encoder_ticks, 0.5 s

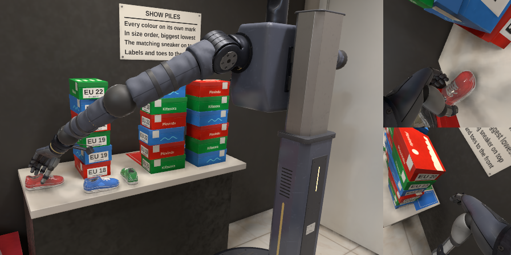R joints 73 82 -61 136 77 -68 22, 424 -267 365, 7 -11 -99, 85 53 0, 96, tips 15 -25 116, 21 118 116, 4 120 117, -12 119 113, -27 112 96. L joints 28 61 -49 55 40 -21 5, 528 670 41, 2 50 -87, -100 4 0, 68, tips 15 -5 125, 21 -88 126, 4 -88 125, -13 -89 122, -27 -94 107. Torso joints 655. Base. Camera -664 855 508, 78 -57 -23, -58 -81 4
2877,2979,1350,3592,2922,1278,2294,96,15,-25,116,21,118,116,4,120,117,-12,119,113,-27,112,96,2365,2744,1487,2671,2502,1810,2104,68,15,-5,125,21,-88,126,4,-88,125,-13,-89,122,-27,-94,107,655,0,0,2048

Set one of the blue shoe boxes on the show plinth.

2877,2979,1350,3592,2921,1277,2294,96,15,-25,116,21,119,116,4,120,117,-12,119,113,-28,114,94,2415,2925,1447,2854,2776,1772,1846,96,15,25,116,21,-118,117,4,-119,118,-13,-119,114,-28,-116,94,655,0,0,2048
